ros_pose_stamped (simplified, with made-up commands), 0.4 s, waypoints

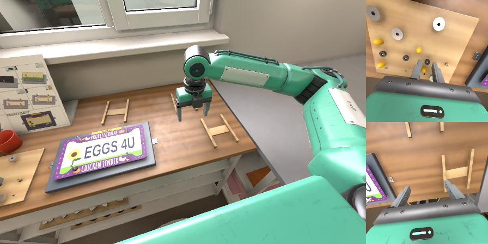R 500 -167 117, 0 0 -100, 0 -100 0, 92. L 465 522 39, 1 0 -100, 1 -100 0, 27. Base. Head -16 48. Camera 129 -21 521, 64 -19 -75, -28 -96 0
right_pose: {position: {x: 0.4998, y: -0.1666, z: 0.1170}, orientation: {x: 1.000, y: -0.002, z: 0.002, w: 0.002}}
right_gripper: {position: 0.0921}
left_pose: {position: {x: 0.4648, y: 0.5220, z: 0.0393}, orientation: {x: 1.000, y: 0.003, z: 0.006, w: 0.002}}
left_gripper: {position: 0.0270}
base: {forward: 0.0000, left: 0.0000, turn_left: 0.000}
head: {pan: -0.281, tilt: 0.839}

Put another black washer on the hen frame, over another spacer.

right_pose: {position: {x: 0.4999, y: -0.1665, z: 0.1170}, orientation: {x: 1.000, y: -0.002, z: 0.002, w: 0.002}}
left_pose: {position: {x: 0.4655, y: 0.5213, z: 0.0260}, orientation: {x: 1.000, y: 0.000, z: 0.006, w: 0.003}}
head: {pan: -0.282, tilt: 0.838}
